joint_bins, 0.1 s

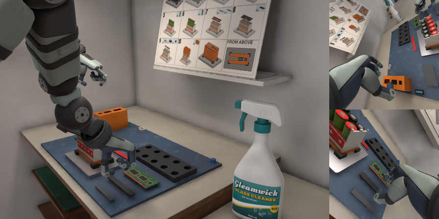R joints 138 20 39 133 43 22 6, 445 -121 49, 1 1 -100, 100 8 1, 14, tips 14 20 90, 14 57 92, 5 36 62, -8 33 55. L joints 152 39 19 94 17 -38 -69, 544 262 186, 0 0 -100, -70 71 0, 31, tips 12 -9 91, 13 -70 92, 5 -37 62, -8 -34 55. Torso joints 711. Base. Camera 192 -672 378, 55 79 -28, 81 -58 -2

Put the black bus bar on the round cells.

127 128 128 128 128 129 128 40 128 128 128 128 126 128 128 128 128 128 128 128 128 128 128 128 128 128 128 100 128 128 128 128 128 128 128 128 128 128 128 128 128 128 128 128
